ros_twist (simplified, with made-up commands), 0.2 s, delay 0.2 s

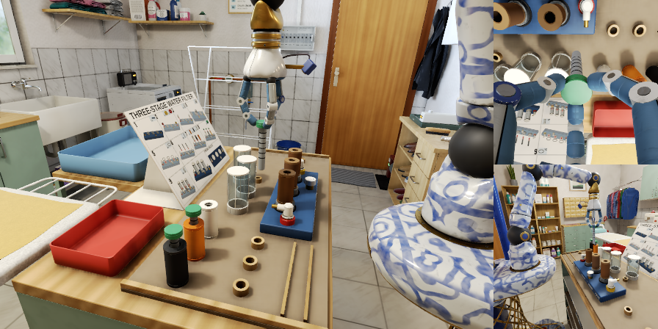R 487 3 275, -1 -1 -100, 48 88 -2, 26, tips 0 -20 146, 19 11 146, -19 11 146. Base. Camera 348 620 422, 25 -89 -37, -96 -28 2

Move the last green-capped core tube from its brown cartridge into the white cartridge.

twist: {linear: {x: 0.158, y: 0.134, z: -0.076}, angular: {x: 0.01, y: 0.01, z: 0.19}}
gripper: {position: 0.011}
thumb: {thumb_x: 0.000, thumb_y: 0.000, thumb_z: 0.000}
index: {index_x: 0.000, index_y: 0.000, index_z: 0.000}
middle: {middle_x: 0.000, middle_y: 0.000, middle_z: 0.000}
cmd_vel: {linear: {x: 0.000, y: 0.000}, angular: {z: 0.00}}
